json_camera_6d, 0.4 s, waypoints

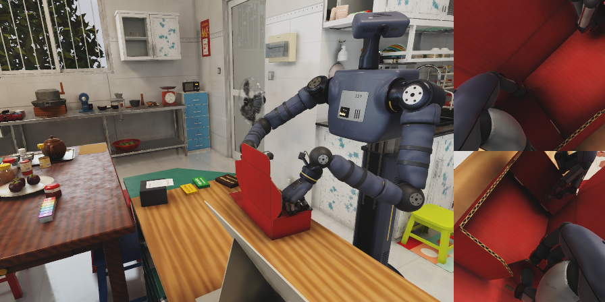R 111 202 1122, -13 97 22, 32 25 -91, 0, tips 22 38 106, 19 52 109, 6 46 61, -10 43 56, -22 42 50. L 231 219 976, 15 93 34, 97 -21 14, 96, tips 14 17 120, 24 -100 126, 7 -105 125, -10 -40 66, -22 -39 59. Base. Camera 1299, -3 -96 -29
{"right": {"position": [0.111, 0.202, 1.122], "rotation": [0.937, 0.046, 0.346, 0.324, 0.254, -0.911], "gripper": 0.000, "thumb": [0.022, 0.038, 0.106], "index": [0.019, 0.052, 0.109], "middle": [0.006, 0.046, 0.061], "ring": [-0.010, 0.043, 0.056], "little": [-0.022, 0.042, 0.050]}, "left": {"position": [0.231, 0.219, 0.976], "rotation": [-0.202, -0.310, 0.929, 0.968, -0.207, 0.142], "gripper": 0.096, "thumb": [0.014, 0.017, 0.120], "index": [0.024, -0.100, 0.126], "middle": [0.007, -0.105, 0.125], "ring": [-0.010, -0.040, 0.066], "little": [-0.022, -0.039, 0.059]}, "base": [0.000, 0.000, 0.000]}

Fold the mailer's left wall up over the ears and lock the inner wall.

{"right": {"position": [0.114, 0.214, 1.127], "rotation": [0.938, 0.036, 0.346, 0.326, 0.255, -0.910], "gripper": 0.000, "thumb": [0.020, 0.059, 0.093], "index": [0.024, 0.031, 0.091], "middle": [0.006, 0.045, 0.063], "ring": [-0.010, 0.043, 0.056], "little": [-0.021, 0.041, 0.052]}, "left": {"position": [0.237, 0.222, 0.975], "rotation": [-0.150, -0.318, 0.936, 0.975, -0.204, 0.087], "gripper": 0.096, "thumb": [0.014, 0.015, 0.120], "index": [0.024, -0.105, 0.124], "middle": [0.005, -0.103, 0.126], "ring": [-0.010, -0.040, 0.066], "little": [-0.021, -0.040, 0.058]}, "base": [0.000, 0.000, 0.001]}
